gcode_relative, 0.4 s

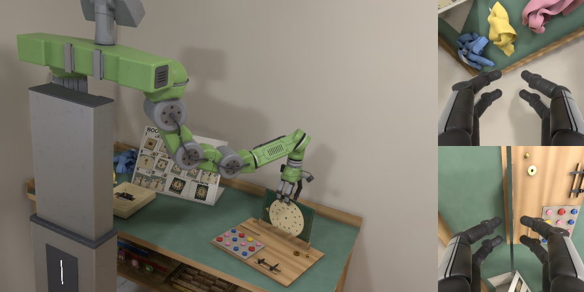R 521 -515 984, 0 1 -100, -98 22 0, 29, tips 18 -22 146, 18 23 147, -18 22 147, -18 -23 147. L 421 497 1105, 30 7 -95, -78 59 -20, 30, tips 18 23 147, 18 -23 147, -18 -23 147, -18 23 147. Base. Camera -1028 -926 1816, 84 40 -37, 46 -88 9

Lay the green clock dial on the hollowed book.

T1 G91 G1 X0.0 Y0.0 Z0.0 A0.0 B0.0 C0.0 S14.5
T1 M100 (thumb) 0.0 5.7 0.0
T1 M100 (index) 0.0 -7.7 0.0
T1 M100 (middle) 0.0 -8.1 0.0
T1 M100 (ring) 0.0 6.7 0.0
T2 G91 G1 X0.0 Y0.0 Z0.0 A0.0 B0.0 C0.0 S29.8
